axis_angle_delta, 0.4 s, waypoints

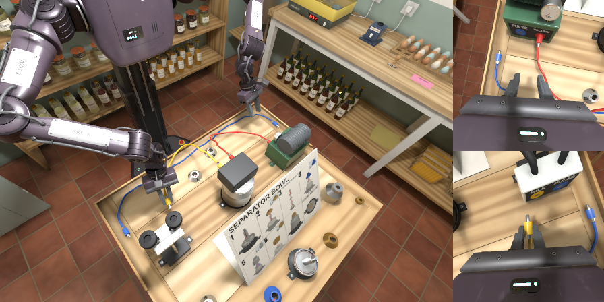R 516 -225 69, 40 -13 -91, -28 -96 1, 16. L 447 298 133, 44 9 -90, 11 -99 -4, 36. Base. Camera 851 -305 867, -37 41 -83, 67 74 7

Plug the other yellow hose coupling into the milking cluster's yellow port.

right position: -0.8 -4.1 -1.2; rotation: -0.05 -0.03 1.00 13.2; gripper: 0.0
left position: -0.1 0.0 -0.1; rotation: 0.29 0.96 0.00 0.2
base: 0.0 0.0 0.0
